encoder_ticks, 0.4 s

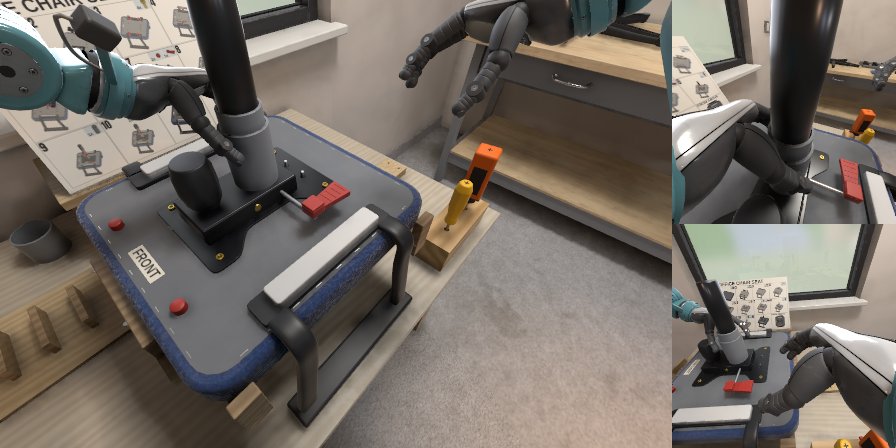R joints 77 44 -21 102 94 -87 44, 530 -178 390, -22 67 -71, 95 32 0, 77, tips 16 1 125, 24 92 126, 6 93 125. L joints 91 44 -61 105 82 -57 62, 571 62 324, -14 -68 -72, -98 20 0, 86, tips 15 4 124, 24 -97 126, 7 -97 126. Torso joints 191. Base. Camera 198 -11 541, 66 -9 -75, -14 -99 0
2919,2554,1805,3207,3113,1058,2547,77,16,1,125,24,92,126,6,93,125,3085,2544,1359,3243,2984,1395,2757,86,15,4,124,24,-97,126,7,-97,126,191,0,0,2048

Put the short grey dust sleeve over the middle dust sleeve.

2920,2554,1805,3207,3113,1058,2547,77,16,1,125,24,93,126,6,93,125,3083,2581,1386,3219,3042,1380,2689,86,15,4,124,24,-97,125,7,-97,126,191,0,0,2048
